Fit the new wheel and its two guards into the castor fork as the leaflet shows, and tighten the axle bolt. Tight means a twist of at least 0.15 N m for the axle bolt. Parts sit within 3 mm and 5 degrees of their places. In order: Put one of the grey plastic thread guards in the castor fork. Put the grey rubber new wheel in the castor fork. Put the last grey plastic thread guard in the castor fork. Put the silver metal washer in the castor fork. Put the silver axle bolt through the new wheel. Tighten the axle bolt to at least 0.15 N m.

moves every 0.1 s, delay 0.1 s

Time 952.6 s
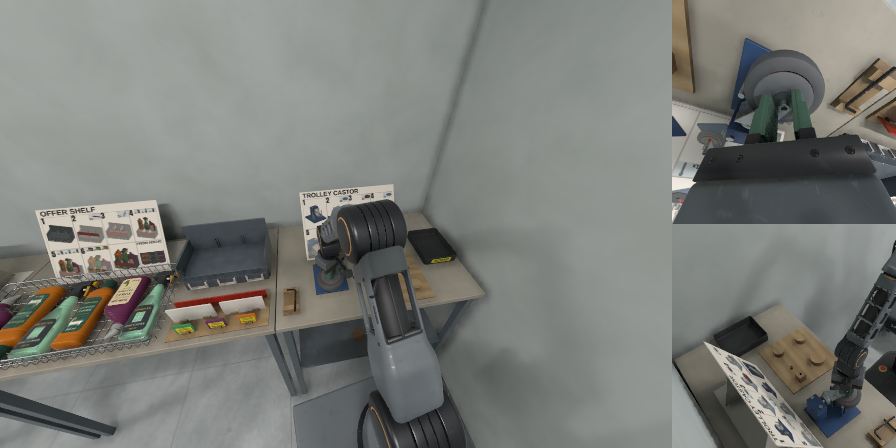C539 R494668384500600500433500426022e514562324

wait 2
R500500500500489500500
R500500500500471500500
R500500500500458500500
R500500500500454500500
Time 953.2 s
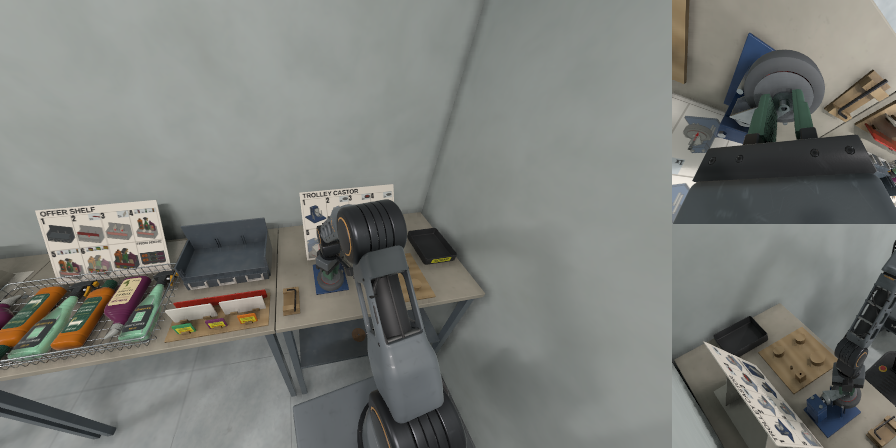C539 R494668384500600500449500414022e514562324

R500500500500463500500
R500500500500482500500
hold
hold
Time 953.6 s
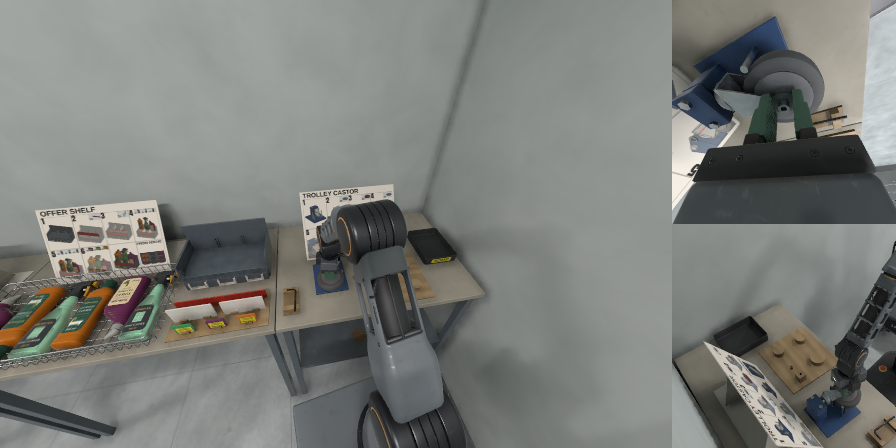C539 R494668384500600500496500400022e514562324

hold
hold
R500500500500500500491
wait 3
R500500500500501500494
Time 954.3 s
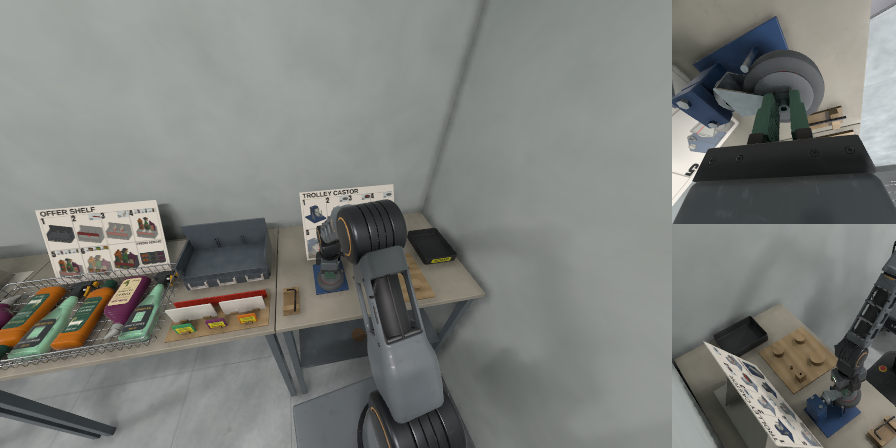C539 R494668384500600500497500400013e514562324

hold
R500500500500500500495
hold
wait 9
R501500500500502500500
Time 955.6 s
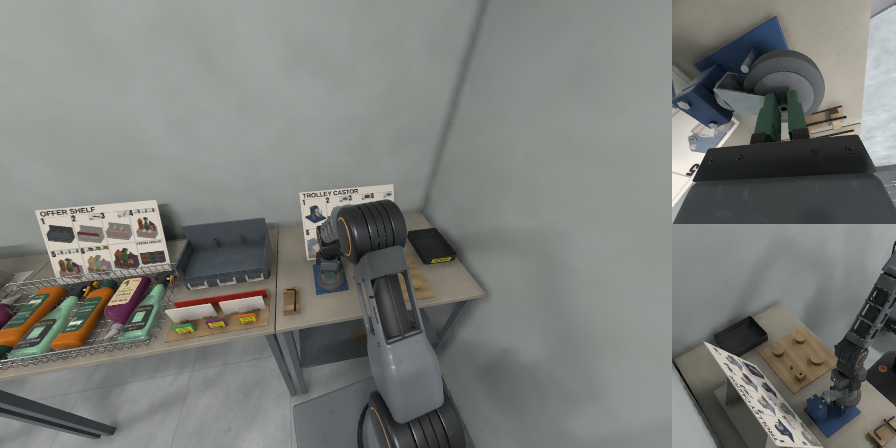C539 R494668384500600500496500400012e514562324

R500500500500506500500
R500500500500510500500
R500500500500511500500
R500500500500511500500
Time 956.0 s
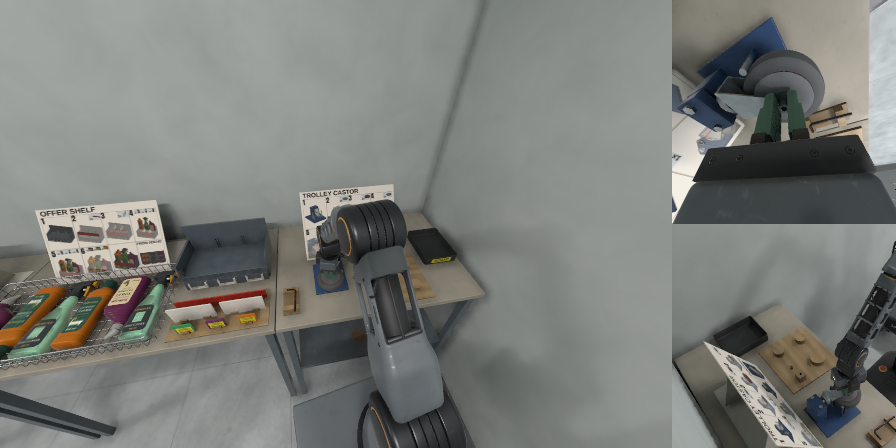C539 R494668384500600500488500401012e514562324

R500500500500510500500
R500500500500510500500
R500500500500511500500
R500500500500511500492
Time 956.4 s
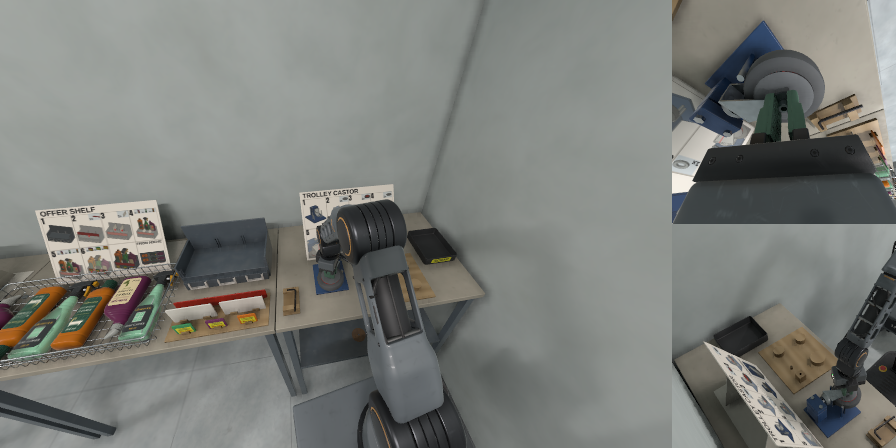C539 R494668384500600500471500404012e514562324

R500500500500511500500
R500500500500510500500
R501500500500510500500
R501500500500511500500
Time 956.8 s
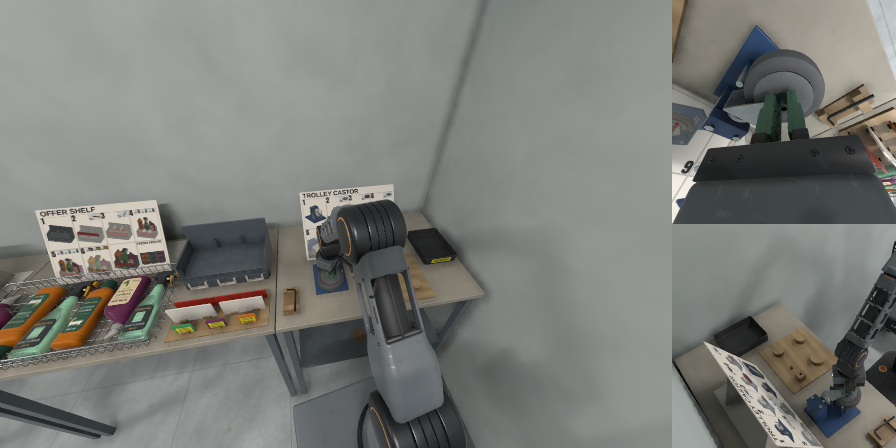C539 R494668384500600500457500410011e514562324

R500500500500511500500
R500500500500508500500
R500500500500505500500
R500500500500504500500
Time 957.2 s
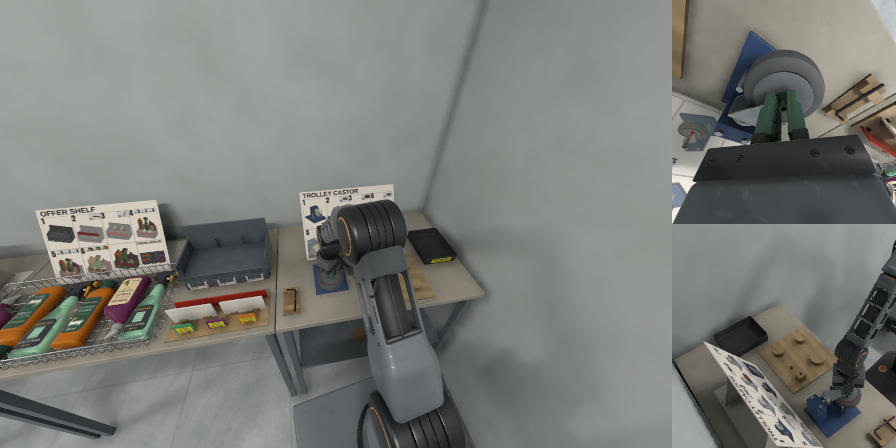C539 R494668384500600500446500416011e514562324

R500500500500504500500
R500500500500498500500
R500500500500497500500
hold
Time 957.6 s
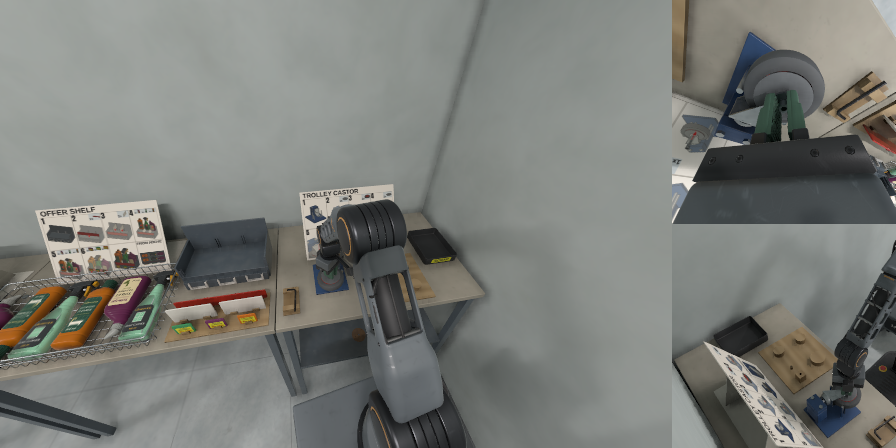C539 R494668384500600500444500417011e514562324

hold
hold
R500500500500500500514
R500500500500500500509
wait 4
